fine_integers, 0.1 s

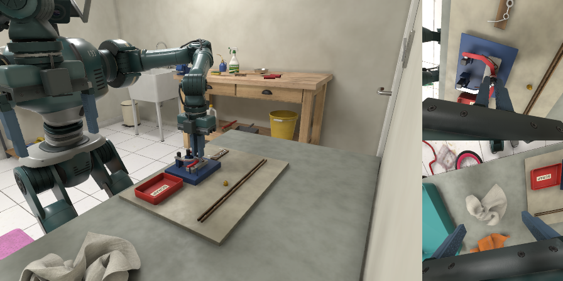R 476 -250 266, 0 0 -100, 0 100 0, 110. L 473 133 85, 0 0 -100, 100 3 0, 12. Base. Camera 922 -444 413, -53 77 -37, 83 56 -3
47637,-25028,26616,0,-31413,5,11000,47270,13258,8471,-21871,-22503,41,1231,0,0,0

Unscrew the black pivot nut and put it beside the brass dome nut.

47628,-25028,26601,2,-31413,5,11000,47361,13253,8668,-21954,-22477,-8,730,-20,7,1
